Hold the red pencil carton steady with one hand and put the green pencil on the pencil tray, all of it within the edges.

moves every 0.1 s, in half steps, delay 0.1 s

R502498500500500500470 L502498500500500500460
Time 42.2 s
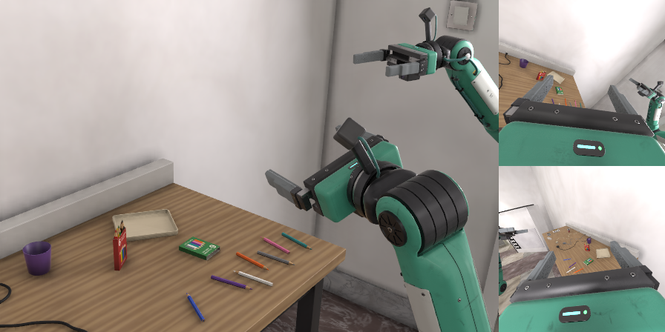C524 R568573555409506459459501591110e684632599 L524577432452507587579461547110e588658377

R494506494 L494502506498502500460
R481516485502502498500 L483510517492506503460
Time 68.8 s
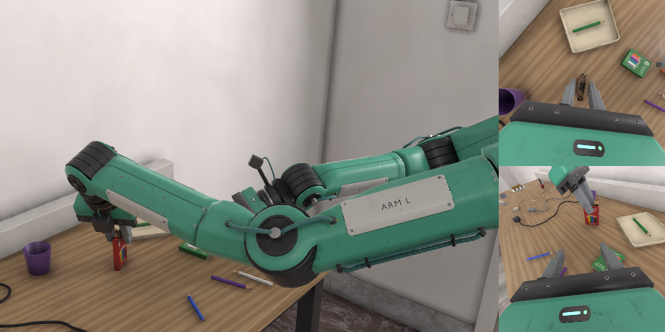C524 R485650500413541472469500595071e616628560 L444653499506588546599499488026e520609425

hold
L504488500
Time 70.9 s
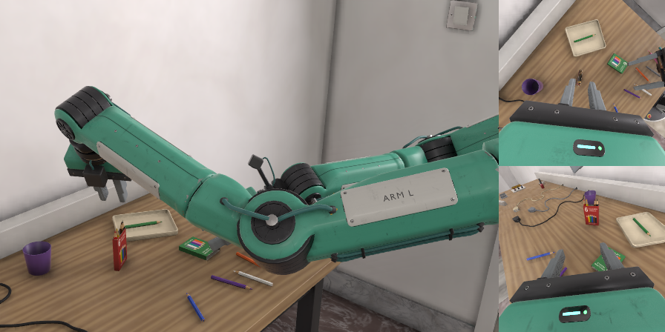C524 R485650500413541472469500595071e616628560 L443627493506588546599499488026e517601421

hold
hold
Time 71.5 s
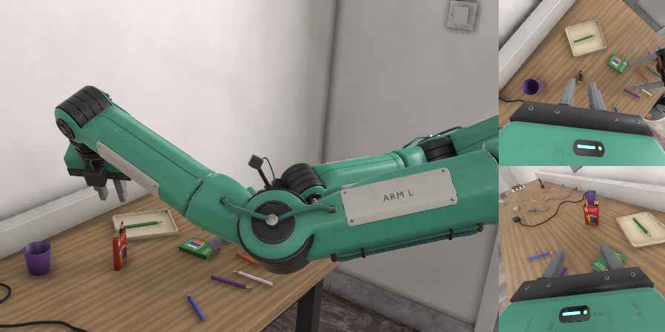C524 R485650500413541472469500595071e616628560 L443627493506588546599499488026e517601421

done
